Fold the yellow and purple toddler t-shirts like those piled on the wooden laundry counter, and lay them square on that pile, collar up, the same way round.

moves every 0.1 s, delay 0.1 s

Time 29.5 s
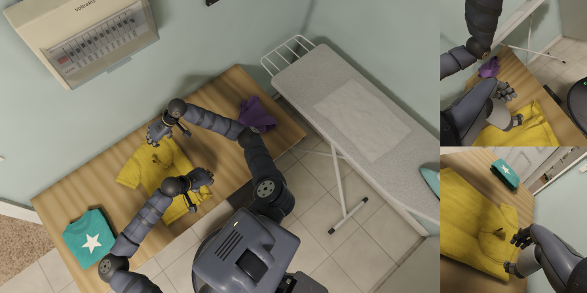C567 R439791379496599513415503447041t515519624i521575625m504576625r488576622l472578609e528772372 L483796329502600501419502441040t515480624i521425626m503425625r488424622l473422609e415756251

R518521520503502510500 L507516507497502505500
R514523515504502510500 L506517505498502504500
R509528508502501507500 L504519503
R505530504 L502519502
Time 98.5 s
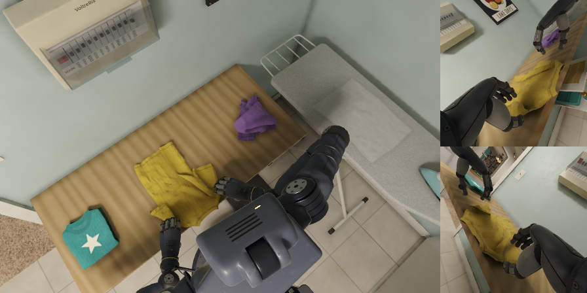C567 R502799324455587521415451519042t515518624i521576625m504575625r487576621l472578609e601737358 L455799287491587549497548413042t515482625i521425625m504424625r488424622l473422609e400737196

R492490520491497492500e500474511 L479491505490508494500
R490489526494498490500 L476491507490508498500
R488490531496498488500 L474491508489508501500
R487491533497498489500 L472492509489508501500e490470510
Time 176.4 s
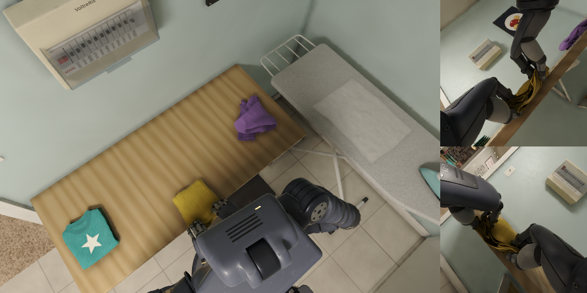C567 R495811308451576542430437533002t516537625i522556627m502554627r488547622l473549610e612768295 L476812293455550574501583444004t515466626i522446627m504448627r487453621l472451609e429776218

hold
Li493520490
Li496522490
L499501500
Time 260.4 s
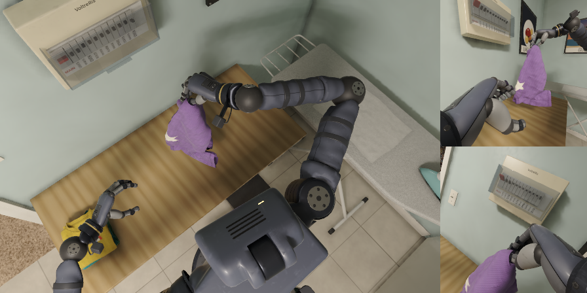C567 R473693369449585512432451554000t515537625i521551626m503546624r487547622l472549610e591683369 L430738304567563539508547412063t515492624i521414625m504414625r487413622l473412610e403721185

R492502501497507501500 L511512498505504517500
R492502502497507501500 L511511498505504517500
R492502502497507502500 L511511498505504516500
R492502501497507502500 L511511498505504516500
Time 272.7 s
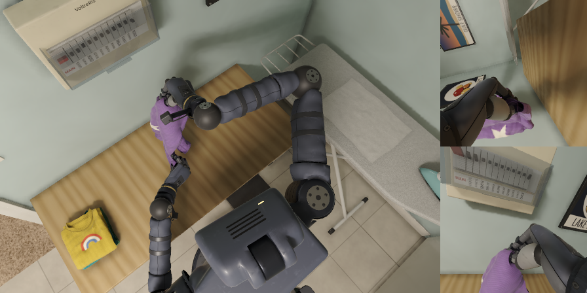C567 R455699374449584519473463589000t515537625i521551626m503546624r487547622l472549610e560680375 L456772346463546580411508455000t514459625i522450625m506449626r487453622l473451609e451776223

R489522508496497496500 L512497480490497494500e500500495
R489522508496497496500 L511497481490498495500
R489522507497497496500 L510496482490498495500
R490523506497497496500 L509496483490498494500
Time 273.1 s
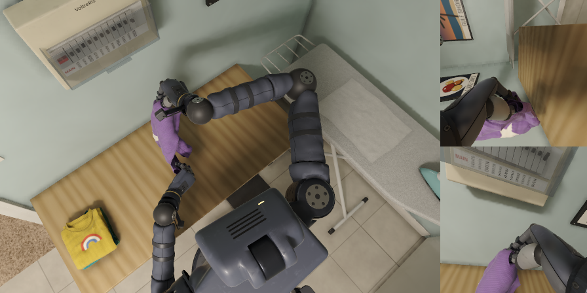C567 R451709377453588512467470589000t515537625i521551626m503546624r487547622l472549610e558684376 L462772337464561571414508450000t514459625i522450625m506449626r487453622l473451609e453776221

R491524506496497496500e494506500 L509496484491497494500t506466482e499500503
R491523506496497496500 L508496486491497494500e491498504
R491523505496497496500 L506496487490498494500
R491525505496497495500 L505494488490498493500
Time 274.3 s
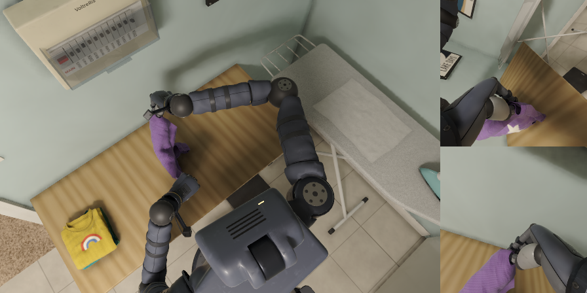C567 R440742383473596492450493586000t515537625i521551626m503546624r487547622l472549610e546695376 L470763319482593533424508435000t513458624i522451625m506448626r487453622l473451609e443772234

R494529501496497495500 L499494496490496492500e489493513
R495530500496496495500 L498497498491497492500e489493509
R495532500497496495500 L497499499493498493500
R494533499497497495500 L496499499494498493500e495497503
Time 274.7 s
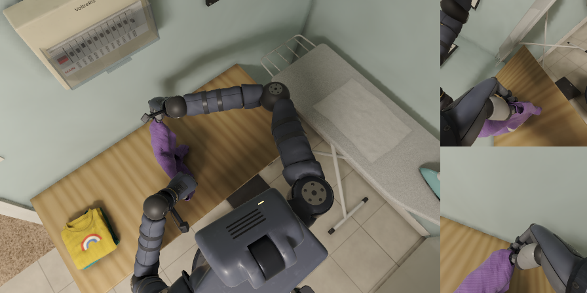C567 R438755383481597485445502583000t515537625i521551626m503546624r487547622l472549610e541700375 L470760317492598518429507430000t513458624i522451625m506448626r487453622l473451609e437769240

R494535498497497495500 L496500499494498493500
R495535499497496495500 L496500499494497494500
R495535499497496495500e485512494 L497500499494497494500
R496535499497497495500 L498499499494498494500e497498503
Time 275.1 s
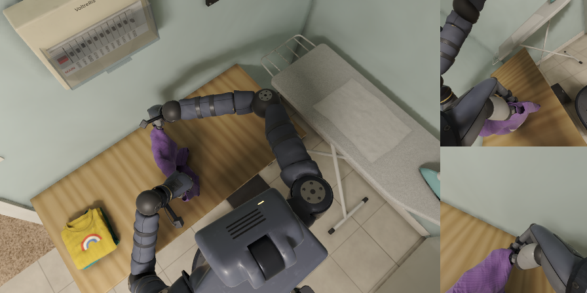C567 R435770383490597480441510580000t515537625i521551626m503546624r487547622l472549610e535706373 L469760316502600509432508427000t513458624i522451625m506448626r487453622l473451609e436768241

R496533499497497495500 L498500499494498494500e493495501
R497533498497496495500 L496503500495498495500e491495497
R497532497497496496500 L496506500497499496500e492497495
R498532498498497496500 L496510502498499497500
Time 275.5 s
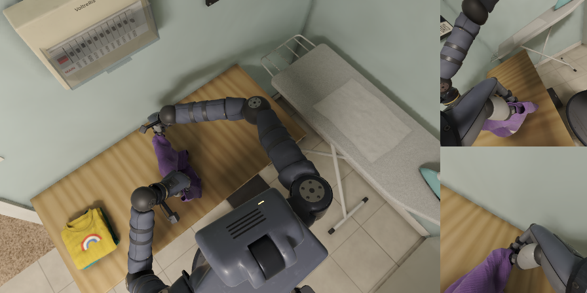C567 R434785382499597475438519576000t515537625i521551626m503546624r487547622l472549610e528712369 L468761315510599501435507424000t513458624i522451625m506448626r487453622l473451609e434767241

R499531498498497496500 L495514503498498498500
R500530497498497496500 L494517504497498497500
R500528497498497497500 L495517504498499497500
R500518498499498498500 L497510503
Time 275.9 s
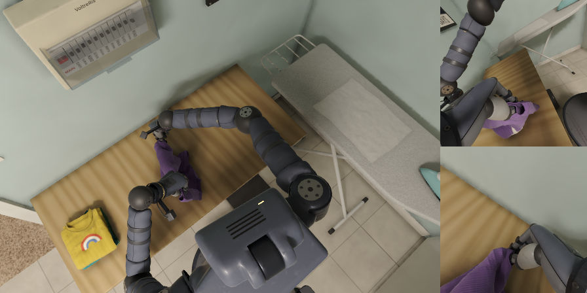C567 R434798381506596471435526572000t515537625i521551626m503546624r487547622l472549610e522720364 L466766316514599497437507423000t513458624i522451625m506448626r487453622l473451609e433767238

hold
L500500500
hold
L500500499499500500500
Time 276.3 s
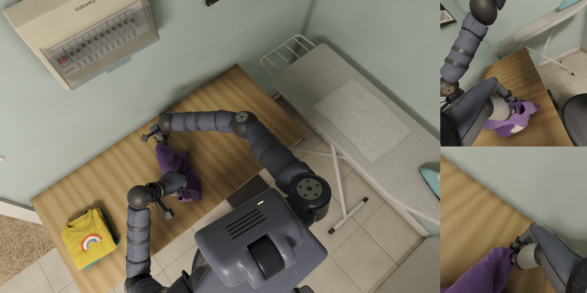C567 R434803380508595470435528570000t515537625i521551626m503546624r487547622l472549610e521722362 L465769317516599497437508423000t513458624i522451625m506448626r487453622l473451609e433768237

hold
hold
R500500500 L490502492502499499500
L479506483505498498500
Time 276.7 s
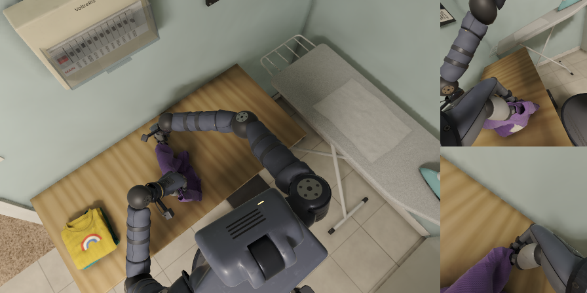C567 R434803380508595470435528570000t515537625i521551626m503546624r487547622l472549610e521722362 L465769317516599496437507423000t513458624i522451625m506448626r487453622l473451609e433768237

L474509479506498497500
L474511479506499497500
L475513481506498497500e503500464
L477515483506498498500e507500465
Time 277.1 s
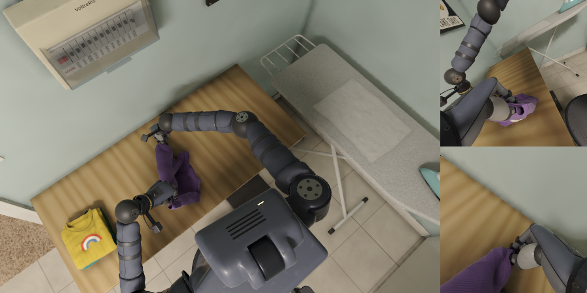C567 R434803380508595470435527570000t515537625i521551626m503546624r487547622l472549610e521722362 L455772309519598504439516422000t513458625i522451625m506448626r487453622l473451609e432768222

L479518484505498498500e508499467
L479521484505497498500
L480523485505497499500
L482525486505497499500
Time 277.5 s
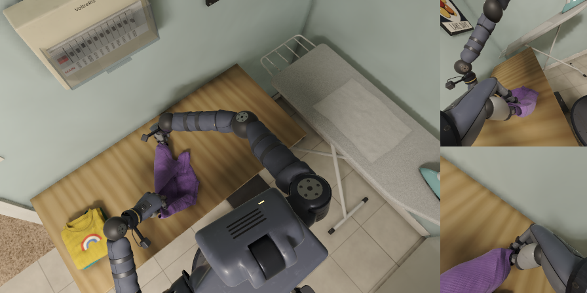C567 R434803380508595470435528570000t515537625i521551626m503546624r487547622l472549610e521722362 L446780303523596513443524422000t513458625i522451625m506448626r487453622l473451609e435768208

L485526488504497499500
L487528490504497499500
L488529491504497499500
L489528492504498499500
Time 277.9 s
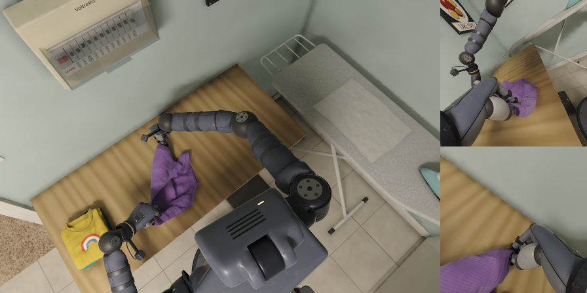C567 R434803380508595470435528570000t515537625i521551626m503546624r487547622l472549610e520722362 L438791298523595521447531421000t513458625i522451625m506448626r487453622l473451609e440767198

L493517495
L498506498501499500500
hold
hold
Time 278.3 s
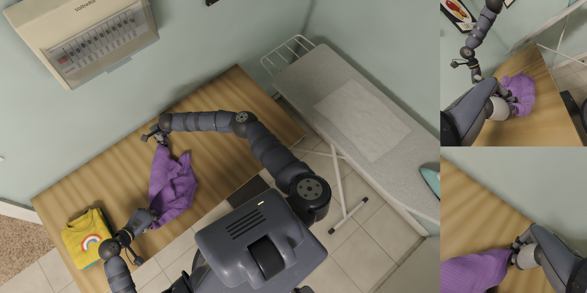C567 R434803380508595470435528570000t515537625i521551626m503546624r487547622l472549610e520722362 L435799295524594525449534421000t513458625i522451625m506448626r487452622l473451609e443767196

hold
hold
hold
hold
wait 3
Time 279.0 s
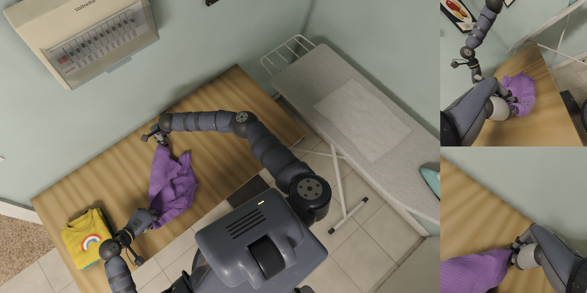C567 R434803380508595470435527570000t515537625i521551626m503546624r487547622l472549610e520722362 L435799296524594525449534421000t513458625i522451625m506448626r487452622l473451609e443767196

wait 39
R500501501
R499502501t504529487i499485493m502499498r500504500l499504501
R499501501t501506496i500506500m500514502r497520503l497517502
R499500502t500483500i500522500m499528503r499527501l498524501
R498498503t499474501i497527500m500526501r500527500l501524499
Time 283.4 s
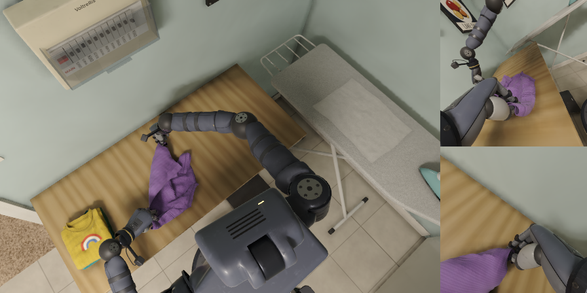C567 R434804381508595470435528570000t515540623i524555626m503554625r486559624l470559611e520723362 L435799296524594525449534421000t513458625i522451625m506448626r487452622l473451609e443767196

R497496503t500473501i498518499m501517499r502515498
R497493504t500487500i499511499m501510499r501507498l502509499
R497492505t500497500i499504500l501505499
R496490506i500502500
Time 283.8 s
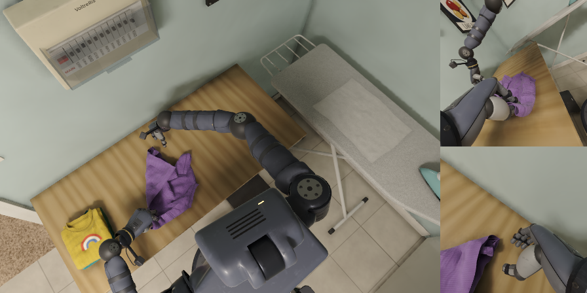C567 R432802383508595470435527570050t515513624i521578625m504578625r487579622l472579610e519722361 L435799295524594525449534421000t513458625i522451625m506448626r487453622l473451609e443767196

R497486507500499500500t500501500
R501477506504496502500
R507471505507492504500
R511474505508489505500
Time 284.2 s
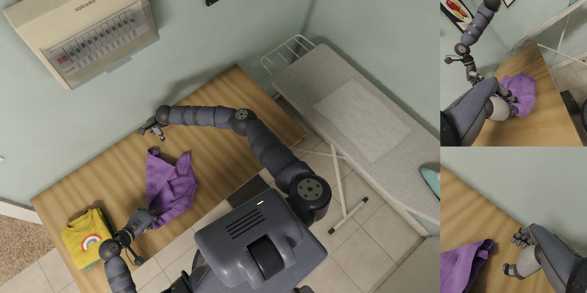C567 R432794385507596474431523569050t515514625i521579625m504580625r487580621l472581609e520719363 L435799295524594525449534421000t513458625i522451625m506448626r487453622l473451609e443767196

R514482505508488506500e529488516
R519488501507488506500e531488516
R524491497506488506500e537491515 L500500500
R528492494505488506500e542496512
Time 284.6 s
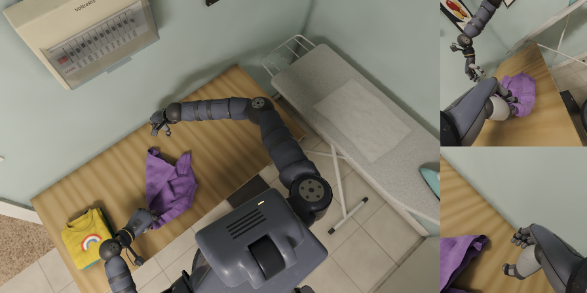C567 R439786387502599487419510557050t515514624i521579625m504580625r487580621l472581609e532713370 L435799296524594525449534421000t513458625i522451625m506448626r487453622l473451609e443768196

R531494491505488506500e544498509 Le503501502
R532496489505488506500e542497507
R531498487505488506500
R528500485505488507500
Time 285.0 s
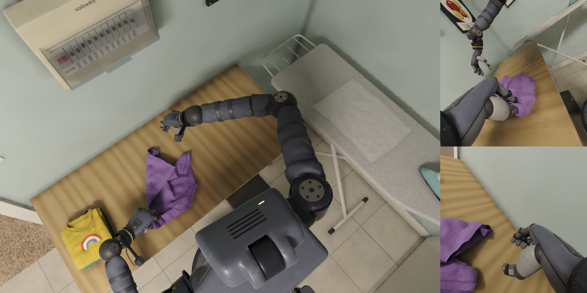C567 R452784383495600495409497542050t515514624i521579625m504580625r487580621l472581609e551712375 L436799296524594526449534421000t513458625i522451625m506448626r487453622l473451609e444768196

R527505483505488507500
R527510482504488507500
R527516480504488507500
R527521478504488507500
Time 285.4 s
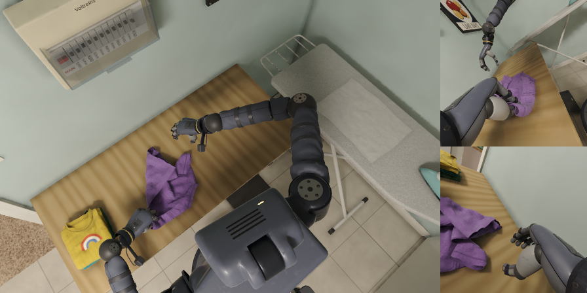C567 R463787376484599500404485524050t515514624i521579625m504580625r487580621l472581609e567714374 L436799295524594526449534421000t513458625i522451625m506448626r487453622l473451609e444768196

R526522478504488507500
R516514485502493505500
hold
R500500500
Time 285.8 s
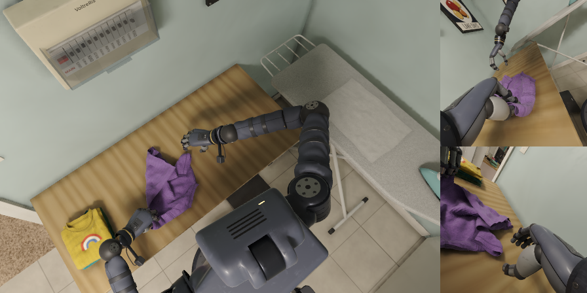C567 R471794369476597503404475511050t515514624i521579625m504580625r487580621l472581609e579720371 L436799295523594525449534421000t513458625i522451625m506448626r487453622l473451609e443768196

R499501501500500499500
R500500500
hold
R500501500
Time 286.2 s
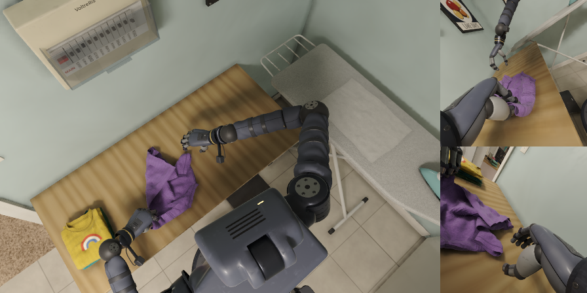C567 R471794369476597503403476510050t515514624i521579625m504580625r487580621l472581609e579720371 L435799296524594525449534421000t513458625i522451625m506448626r487453622l473451609e444768196

R497507498500500502500
R494513495500500504500
R493517494500500505500
R494517494501500505500
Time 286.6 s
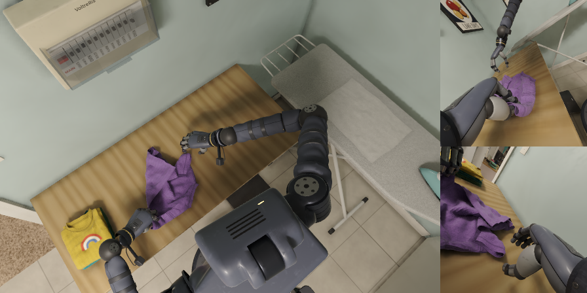C567 R470798368473596502404473511050t515514624i521579625m504580625r487580621l472581609e579724369 L436799295524594525449534421000t513458625i522451625m506448626r487453622l473451609e444768196

R495518495501500505500
R496518497501500505500
R496519498501500505500
R497518499500500504500
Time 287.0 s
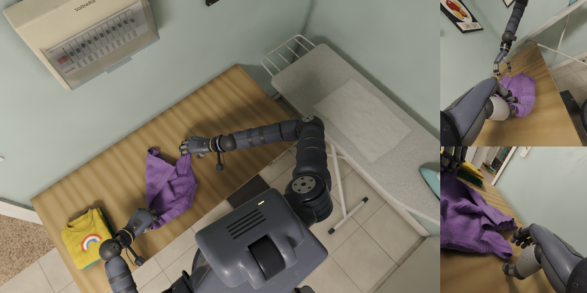C567 R467805366466594504407466510050t515514624i521579625m504580625r487580621l472581609e579734365 L436799295523594525449534421000t513458625i522451625m506448626r487453622l473451609e444768196

R498511500
hold
hold
R498501500t499504500i500496500m500496500r500496500l500496500
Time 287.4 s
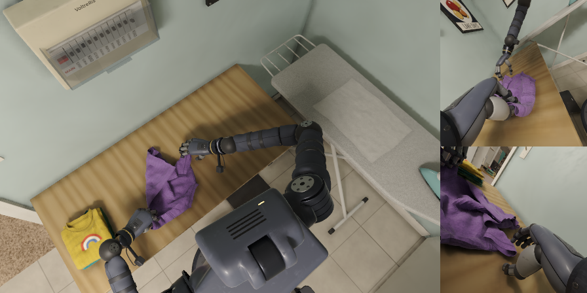C567 R466809366463593503408463510050t516514624i521579625m504580625r487580621l472581609e578739362 L436799295523594526449534421000t513458625i522451625m506448626r487453622l473451609e444768196

R497502500t499505500i500495500m500495500r500495500l500495500
R496503501i500495500m500495500r500495500l500495500
R496503501t500504500i500495500m500495500r500495500l500495500
R496503500t500504500i500495500m500495500r500495500l500495500
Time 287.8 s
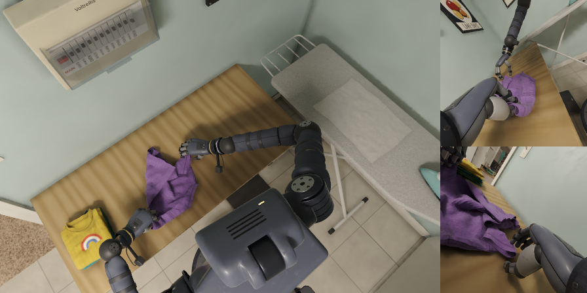C567 R465809366463593503408463510040t515519624i521574625m504575625r487575622l472576609e577739362 L436799295523594526449534421000t513458625i522451625m506448626r487453622l473451609e444768196

R496503500i500495500m500495500r500495500l500495500
R496503501t500503500i500495500m500495500r500495500l500495500
R497503501t500503500i500495500m500495500r500495500l500495500
R498503500t500503500i500494500m500495500r500495500l500495500
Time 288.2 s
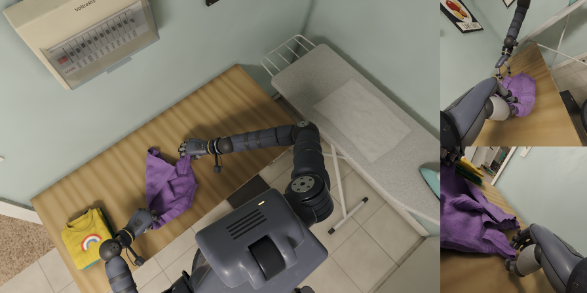C567 R464810366463593503408463510029t515524624i521568626m504568625r487568622l472570609e575740362 L436799295523594526449534421000t513458625i522451625m506448626r487453622l473451609e444768196

R498503500t500503500i500494500m500495500r500495500l500495500
R498503500t500503501i500494500m500495500r500495500l500495500
R498502500t500503501i500494500m500495500r500495500l500495500
Rt500503501i500494500m500495500r500495500l500495500
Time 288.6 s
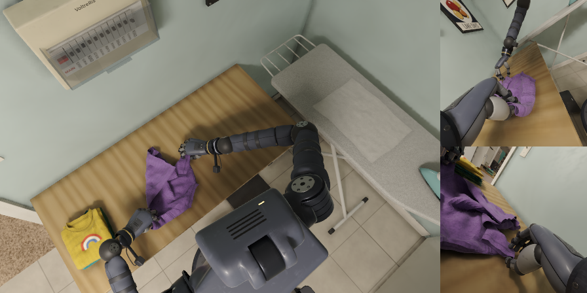C567 R463810366463593503408463510017t515529624i521560626m504562625r487562622l472563609e575740362 L436799295523594526449534421000t513458625i522451625m506448626r487453622l473451609e444768196

R499501500t500505500i500494500m500494500r500495500l500495500
Rt500506500i500494500m500494500r500495500l501494500
R500500500t500506500i500493500m500494500r500495500l501494500
R500498500t500506500i500493499m500494500r500495500l500494500
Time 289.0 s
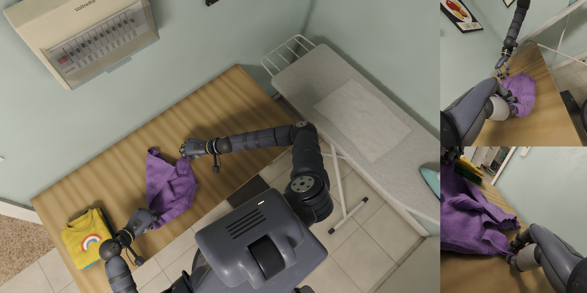C567 R463811366463593503408463510005t515534625i521553626m504555626r487556622l472557609e574740362 L436799296524594525449534421000t513458625i522451625m506448626r487453622l473451609e444768196

Rt500506499i500494498m500494499r500495500l500495500
Rt500507499m500494499r500494500l500495500
Rt500508500
Rt501510497i499494498m501499499
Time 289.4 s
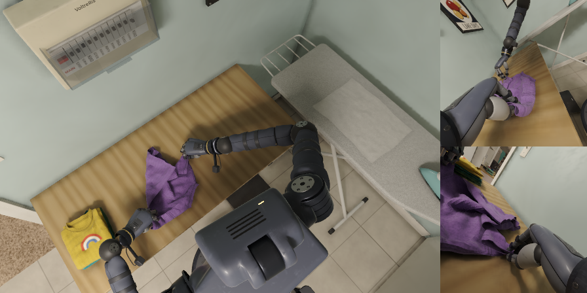C567 R463810366463593503408463510000t515537625i522551626m503548625r487549622l472550610e574740362 L436799295523594525449534421000t513458625i522451625m506448626r487453622l473451609e444768196

Rt502523491i498486495m501494497
Rt504535483i497480491m501490495
Rt505537481i497478490m501489495
hold
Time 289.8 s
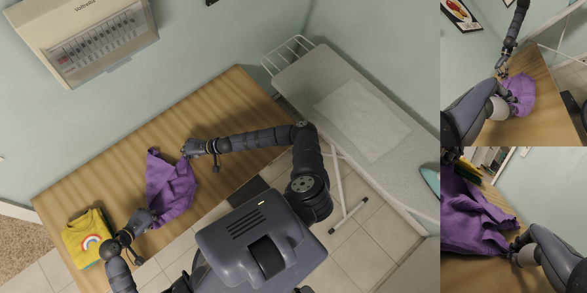C567 R463810366463593503408463510000t514540625i522550626m502548625r487548622l472549609e574740362 L436799295523594525449534421000t513458625i522451625m506448626r487453622l473451609e444768196

hold
R502491500500503498500
R503483501499507495500 L500499500
R504480502499508494500
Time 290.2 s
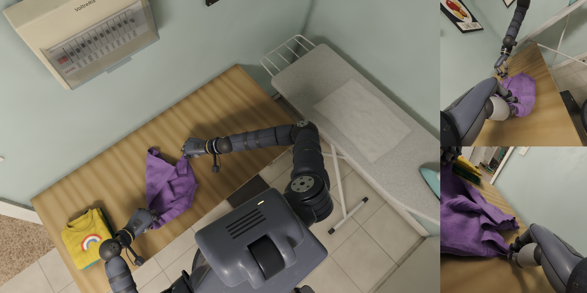C567 R463808366465594504407465513000t514539625i521550626m502547625r487547622l472549609e575740362 L436799296524594525449534421000t513458625i522451625m506448626r487453622l473451609e444768196

R504482503499508494500 L500498500
R505483504499508494500e501489506
R506485503499508494500 L500498500
R509486503498510495500 L500498500
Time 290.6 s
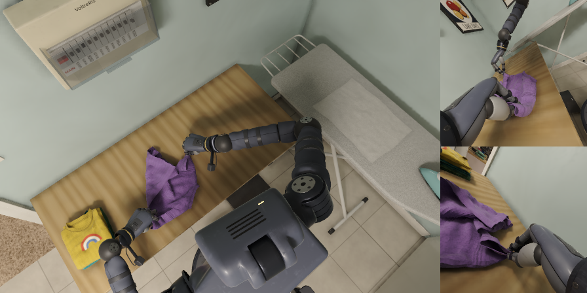C567 R466800368475597506407474525000t514540625i521550626m502547625r487547622l472549609e577736364 L436798296523594525449534421000t513458625i522451625m506448626r487453622l473451609e443768196

R513487501498512496500 L500497499500501500500
R517487500498513497500 L501496499
R520487498498514497500 L501495499500501500500
R523488497498514497500 L501494498
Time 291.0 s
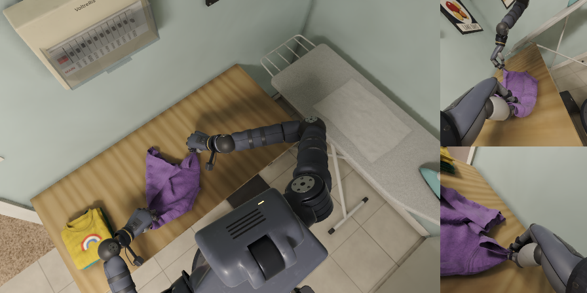C567 R472794368481598507412480542000t514540625i521550626m502547625r487547622l472549609e580735364 L436797295524594525448534422000t513458625i522451625m506448626r487453622l473451609e443768196

R524489496498514496500 L500494498500501500500
R525491495498514496500 L501496498
R525493494498514497500 L501496498500501499500
R524495493498514497500 L501497498
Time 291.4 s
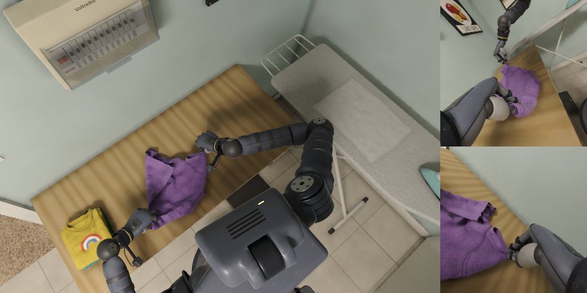C567 R483790366488599508422486561000t514540625i521550626m502547625r487547622l472549609e586734362 L436795295524594525447534422000t513458625i522451625m506448626r487453622l473451609e442767195

R522497493499513496500 L500497498500501500500
R520498493500514498500 L501499498
R519500492500515500500e504503496 L501500498500501500500
R519502491500515500500 L502500497
